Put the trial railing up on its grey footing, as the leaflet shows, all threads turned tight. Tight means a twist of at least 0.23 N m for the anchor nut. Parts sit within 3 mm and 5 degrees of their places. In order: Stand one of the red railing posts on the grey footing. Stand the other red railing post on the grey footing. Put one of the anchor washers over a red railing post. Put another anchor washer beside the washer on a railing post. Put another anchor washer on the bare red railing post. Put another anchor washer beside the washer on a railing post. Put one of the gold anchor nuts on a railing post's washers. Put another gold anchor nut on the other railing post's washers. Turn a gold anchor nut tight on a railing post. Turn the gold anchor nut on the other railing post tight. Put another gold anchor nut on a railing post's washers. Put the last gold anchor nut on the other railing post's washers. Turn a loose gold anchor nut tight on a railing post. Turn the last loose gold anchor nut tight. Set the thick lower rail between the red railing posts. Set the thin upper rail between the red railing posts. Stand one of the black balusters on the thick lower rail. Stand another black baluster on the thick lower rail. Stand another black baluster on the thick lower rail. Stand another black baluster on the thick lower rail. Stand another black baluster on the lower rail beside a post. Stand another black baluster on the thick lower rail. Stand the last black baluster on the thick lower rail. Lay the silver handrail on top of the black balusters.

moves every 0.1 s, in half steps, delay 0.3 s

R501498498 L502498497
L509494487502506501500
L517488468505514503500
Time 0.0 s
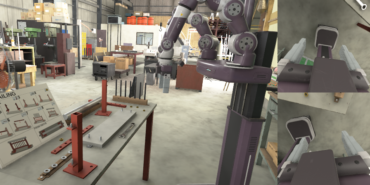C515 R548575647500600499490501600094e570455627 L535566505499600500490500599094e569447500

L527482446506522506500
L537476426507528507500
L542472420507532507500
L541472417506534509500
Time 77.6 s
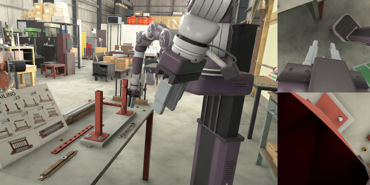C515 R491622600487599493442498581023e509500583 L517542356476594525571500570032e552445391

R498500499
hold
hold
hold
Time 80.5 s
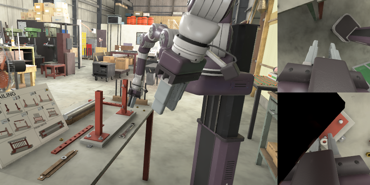C515 R490621599476596483443501582023e514503585 L517542356475594525571500570032e552445391

R501508498501500503500
R500508500
R500508500
R501508498
R501508498
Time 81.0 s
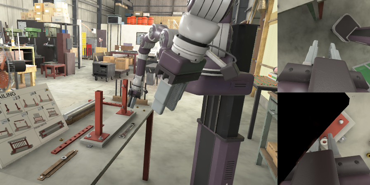C515 R490622599476595483443500582023e514504585 L517542356476594525571500570032e552445391

R500508500
R500508500
R501510498
R501510498
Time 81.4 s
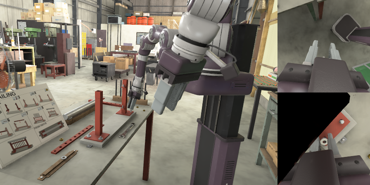C515 R490625599475595483443500582022e514506584 L517542356476594525571500570032e552445391

R499512497
R499510497
R499508497
R499510497
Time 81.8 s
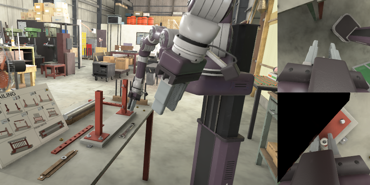C515 R490627600475595483443500582022e514509584 L518542356475594525571500570032e552445391

R499510497
R499508497
hold
hold
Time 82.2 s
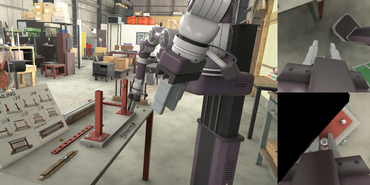C515 R490629600475595483443500582023e514511584 L518542356475594525571500570032e552445391

R500498500
hold
hold
hold
R501498498500500500510
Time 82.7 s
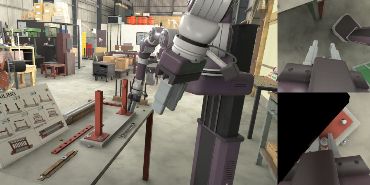C515 R490630600475595483443500582022e514512584 L518542356475594525571500570032e552445391

hold
hold
hold
hold
hold
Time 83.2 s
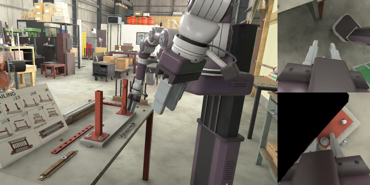C515 R490630600475595483443500582032e514512584 L517542356475594525571500570032e552445391

R498472499
R498440499
R501408498
R501386498
R501376498
R499376497
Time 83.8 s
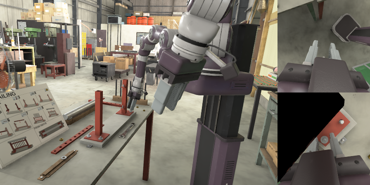C515 R490623600475595483443500582032e514505584 L517542357476594525571500570032e552445391

R498374499
R499372497
R497374491
R492380480498498499513
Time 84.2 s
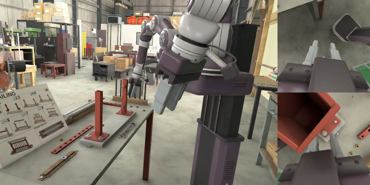C515 R490598600475595484443499582032e515481581 L517542356476594525571500570032e552445391

R481394453
R468412426
R459444403497496501500
R454474390
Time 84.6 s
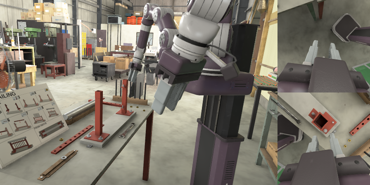C515 R490574598475595484443499582032e518458572 L518542356476594525571500570032e552445391

R451490383497496501500
R451496383497496501500
R451498383497496501500
R452498384497496501500e463486439
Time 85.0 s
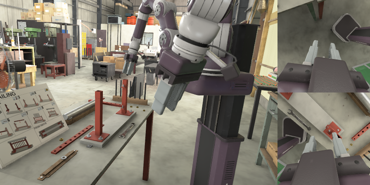C515 R481558578476596484442499581045e514445557 L518542356476594525571500570032e552445391

R452498381499496502500e463490437
R452498384499496502500e467494435
R452498384499496502500e472496433
R452498384497496501500
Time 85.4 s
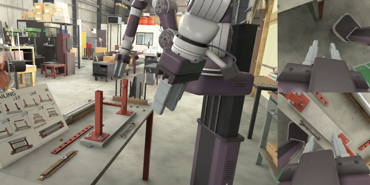C515 R470558553477596483440500580045e507441543 L517542356476594525571500570032e552445391

R452496384497496501500
R451496383
R451498383499496502500
R452500384
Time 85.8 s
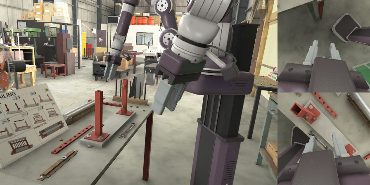C515 R461558530477596483438499578045e499440528 L517542356476594525571500570032e552445391

R452510384496496502500
R454522390496496502500
R455540395497496501500
R459560400
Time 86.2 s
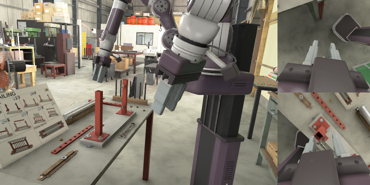C515 R448559502478596483436499577045e492442512 L517542356476594525571500570032e552445391

R464576413499498502500
R468586426
R471592432498498503500
R472598433496496502500
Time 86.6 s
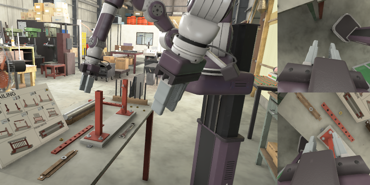C515 R439569479479596482434500575045e482452497 L517542356476594525571500570032e552445391

R473600436
R471600435499498502500
R471598435
R473598439498498503500
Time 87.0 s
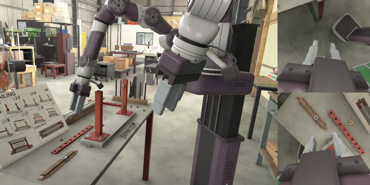C515 R432590464479596481433500574045e473473486 L517542356475594525571500570032e552445391

R478592447
R483578460
R489558476
R496540488
